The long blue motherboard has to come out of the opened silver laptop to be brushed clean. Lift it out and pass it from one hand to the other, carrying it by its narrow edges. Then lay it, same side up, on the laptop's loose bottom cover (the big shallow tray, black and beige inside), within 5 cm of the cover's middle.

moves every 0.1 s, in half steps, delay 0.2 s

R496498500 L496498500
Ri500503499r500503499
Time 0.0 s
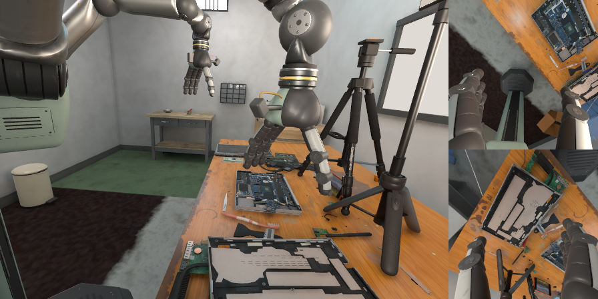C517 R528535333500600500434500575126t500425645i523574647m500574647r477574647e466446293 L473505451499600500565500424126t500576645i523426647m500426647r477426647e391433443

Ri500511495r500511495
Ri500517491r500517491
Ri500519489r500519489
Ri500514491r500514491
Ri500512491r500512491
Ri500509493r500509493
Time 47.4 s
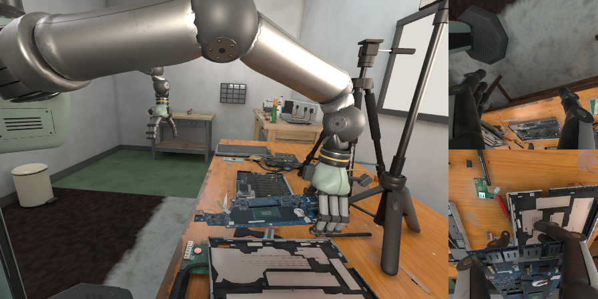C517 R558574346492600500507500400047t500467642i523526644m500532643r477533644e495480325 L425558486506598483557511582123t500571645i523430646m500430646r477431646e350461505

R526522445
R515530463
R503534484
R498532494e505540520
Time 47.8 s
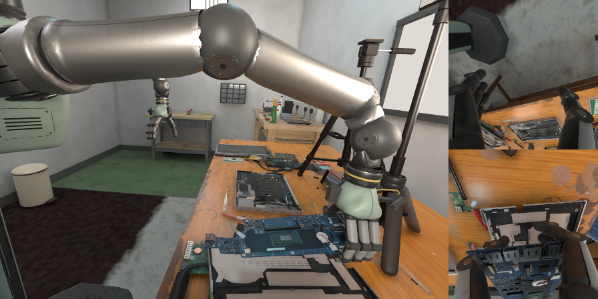C517 R565580334492600500507500400047t500467642i523526644m500532643r477533644e496487329 L425558486506598483557511582123t500571645i523430646m500430646r477431646e349461505

R496520500e505536520
R494508500e502520514
R494498500500500502500e500504514
Re500500514
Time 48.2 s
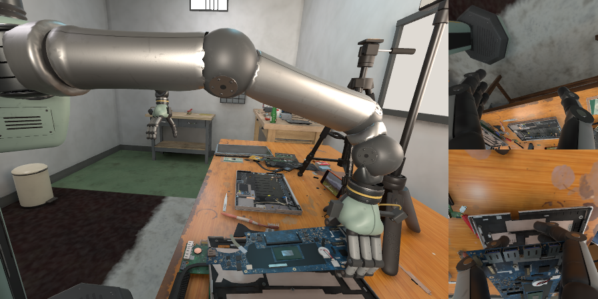C517 R565585333493600499507500400047t500467642i523526644m500532643r477533644e497492330 L425558486506598483556511582123t500571645i523430646m500430646r477431646e350461506

hold
hold
hold
R494498500
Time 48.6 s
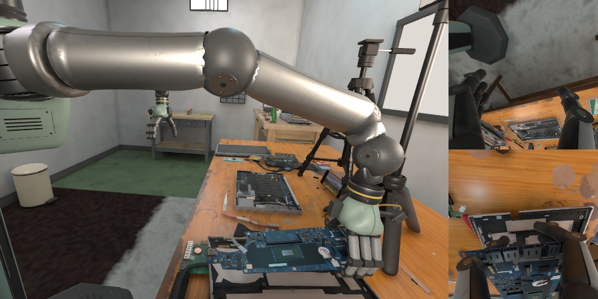C517 R565585333492600499507500400047t500467642i523526644m500532643r477533644e497491330 L425558486506598483557511582123t500571645i523430646m500430646r477431646e349461505

R492496500
R492496500
hold
hold
R494498500
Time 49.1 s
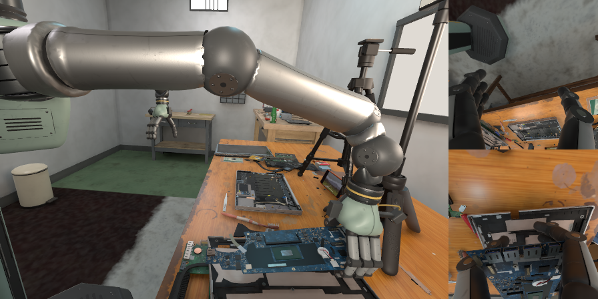C517 R565585333492600500507500400047t500467642i523526644m500532643r477533644e497491330 L425558486506598483557511582123t500571645i523430646m500430646r477431646e349461505

R494500500
R494502500
R494504500
R494504500
R494502500
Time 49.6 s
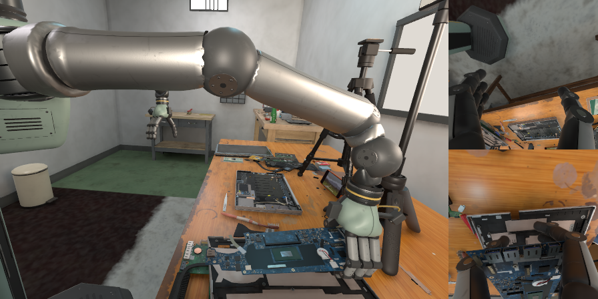C517 R565586333492600500507500400047t500467642i523526644m500532643r477533644e497492330 L425558486506598483557511582123t500571645i523430646m500430646r477431646e349461505

R496502500
R496504500
R494504500
R494502500
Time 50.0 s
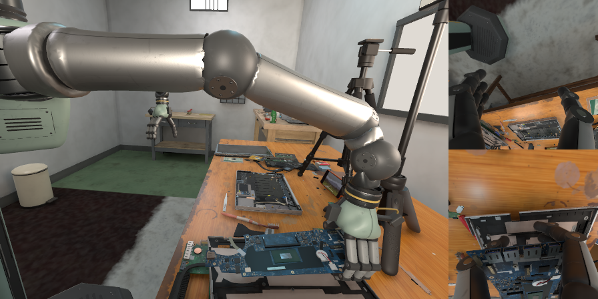C517 R565588333492600499507500400047t500467642i523526644m500532643r477533644e497493330 L425558486506598483557511582123t500571645i523430646m500430646r477431646e349461505

R494502498
R494504498
R494504500
R494502500
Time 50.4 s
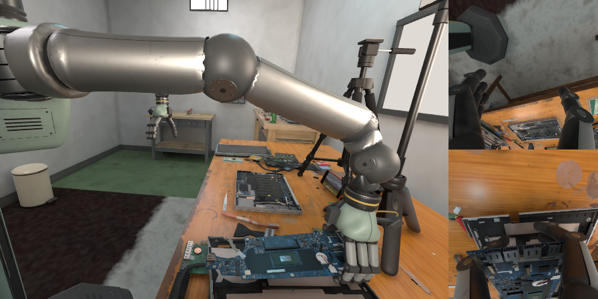C517 R565589333492600499507500400047t500467642i523526644m500532643r477533644e497494330 L425558486506598483557511582123t500571645i523430646m500430646r477431646e349461505

R496496500
R496494500
hold
hold
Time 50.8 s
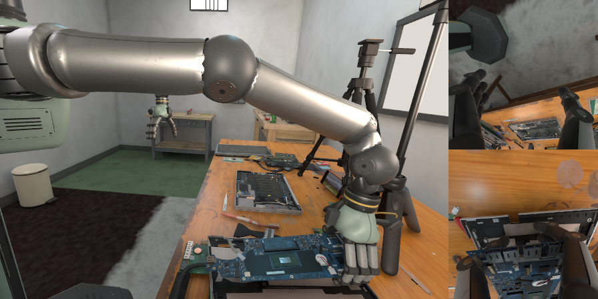C517 R565589333492600499507500400047t500467642i523526644m500532643r477533644e497494331 L425558486506598483557511582123t500571645i523430646m500430646r477431646e349461505

hold
hold
Rt500512499i500493499m500492500r500489499
Rt500499500i500499500m500499500r500499500
Ri500501500m500501500r500501500
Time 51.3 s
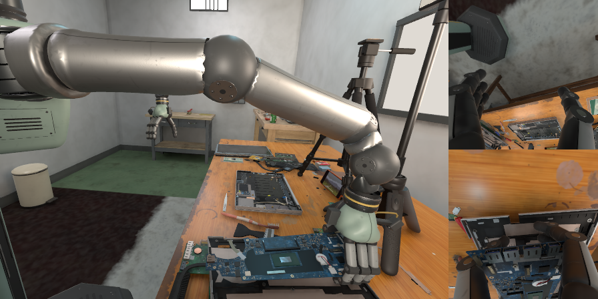C517 R565589333492600499507500400048t500467642i523526644m500532643r477533644e497494330 L425558486506598483557511582123t500571645i523430646m500430646r477431646e349461505

hold
R494496500t500502500i500501500
Rt500502500m500499500r500499500
Rt500498501i500504501m500503501r500503501
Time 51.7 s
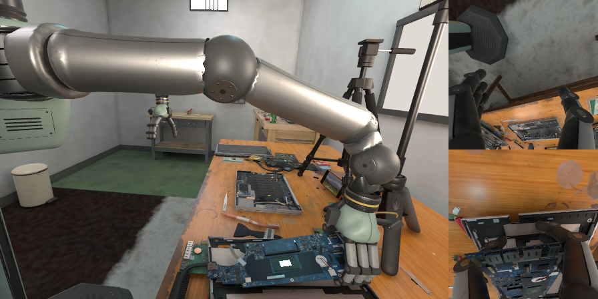C517 R565589333492600499507500400055t500463641i523529644m500535643r477537644e497494330 L425558486506598483557511582123t500571645i523430646m500430646r477431646e349461505

Rt500492502i500514502m500509502r500509502
Rt500487503i500521502m500515502r500514502
Rt500482503i500526501m500519502r500518502
Rt500480502i500527500m500521501r500514501
Rt500481500i500526498m500516500r500511500
